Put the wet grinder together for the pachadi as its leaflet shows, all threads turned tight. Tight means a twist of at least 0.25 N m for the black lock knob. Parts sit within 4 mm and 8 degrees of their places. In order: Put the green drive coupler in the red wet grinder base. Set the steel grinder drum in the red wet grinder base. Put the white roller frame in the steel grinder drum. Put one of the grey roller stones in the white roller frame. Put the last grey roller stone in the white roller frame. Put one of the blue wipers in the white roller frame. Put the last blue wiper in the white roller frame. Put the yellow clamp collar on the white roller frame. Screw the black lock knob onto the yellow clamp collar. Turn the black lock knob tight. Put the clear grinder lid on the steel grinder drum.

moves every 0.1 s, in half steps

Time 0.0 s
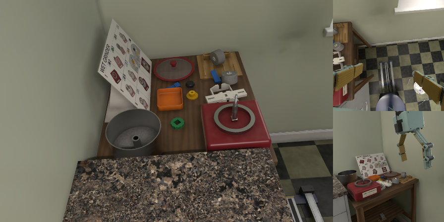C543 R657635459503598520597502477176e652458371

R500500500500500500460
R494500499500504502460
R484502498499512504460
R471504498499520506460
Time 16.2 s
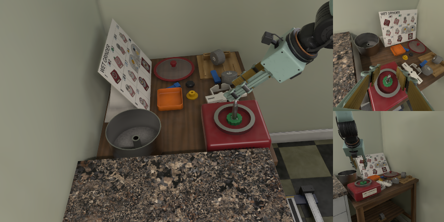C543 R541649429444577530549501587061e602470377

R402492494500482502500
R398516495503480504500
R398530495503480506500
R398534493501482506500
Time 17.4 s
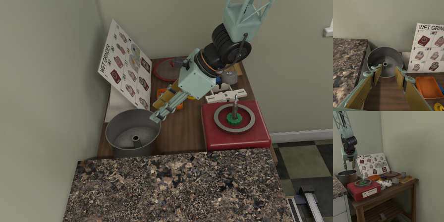C543 R476665424434574507511501599052e565495380

R402532492501484506500
R410530493503486506500
R433522496503490506500
R457516496501492506500
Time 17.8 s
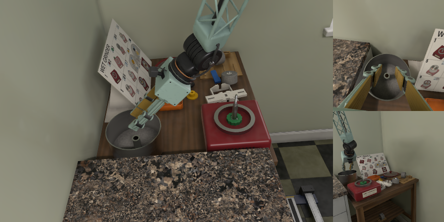C543 R457671423432574500500501600052e555506381

R481506497
hold
hold
hold
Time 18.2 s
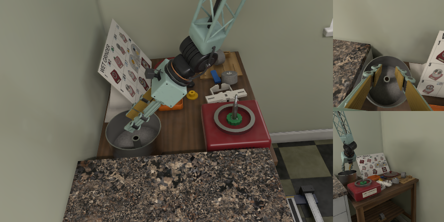C543 R455672423431572498498500600052e554508382

hold
hold
R498524500
R498550500
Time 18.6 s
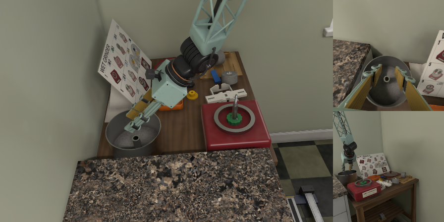C543 R455673423431572499498501600052e553510382

R498564500
R500562500
R502562500
R500560500
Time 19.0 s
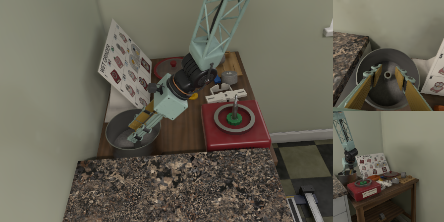C543 R455687423431572498498501600052e549520387

R500546500
R500534500
R500526500
R500518500
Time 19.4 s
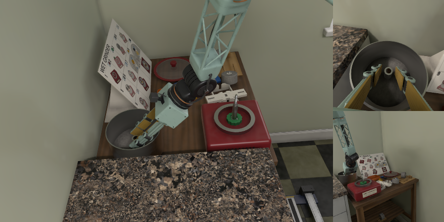C543 R454696423430572498498501600052e547527389

R500510500
R500504500
hold
R500500500500500500464
hold
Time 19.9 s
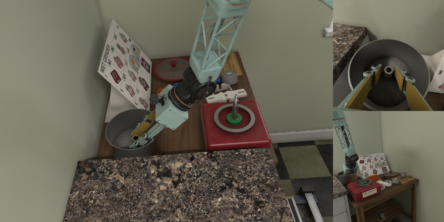C543 R454697423430572498498501600052e546529389

hold
hold
hold
hold
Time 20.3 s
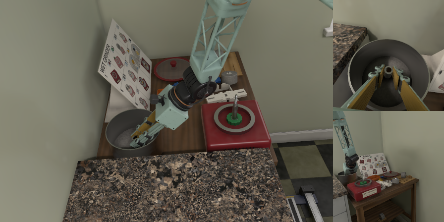C543 R454697423430572498498501600029e546529389

hold
hold
R500482500
R502462500
R502426500
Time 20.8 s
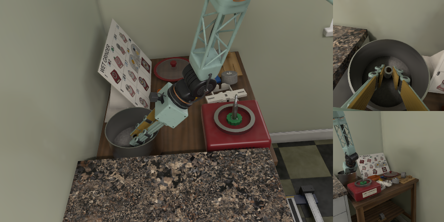C543 R455693422431572498498501600029e547526389

R510398500
R527386502
R543388506500502502500
R564404507500510502500
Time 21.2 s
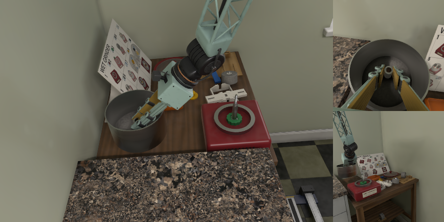C543 R461672423431573500501500600029e555508383

R582420508500516502500
R594432506498518502500
R598440506496516501500
R600444507498514500500
